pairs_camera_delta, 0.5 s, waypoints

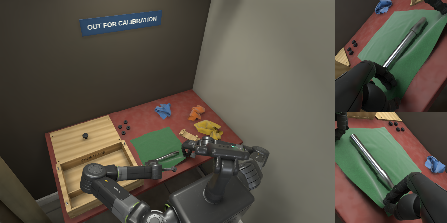R 114 275 1369, -8 72 69, -75 -50 43, 0, tips 13 40 125, 23 49 125, 6 51 125, -10 43 56, -22 42 51. L -80 365 1284, -9 72 69, 16 69 -70, 22, tips 15 -28 124, 24 -65 125, 6 -65 125, -10 -40 66, -21 -39 60. Base. Camera 2026, 9 -71 -69

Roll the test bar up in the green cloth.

R: thumb thumb_x=+7 thumb_y=+40 thumb_z=-22 index index_x=-4 index_y=-17 index_z=-9 middle middle_x=-1 middle_y=-19 middle_z=-12 ring ring_x=+0 ring_y=+0 ring_z=+0 little little_x=+1 little_y=-1 little_z=+1 | L: position x=-1 y=+3 z=+3 grip=+1 thumb thumb_x=+0 thumb_y=+0 thumb_z=+0 index index_x=+0 index_y=+0 index_z=+0 middle middle_x=+0 middle_y=+0 middle_z=+0 ring ring_x=+0 ring_y=+0 ring_z=+0 little little_x=+0 little_y=+0 little_z=+0
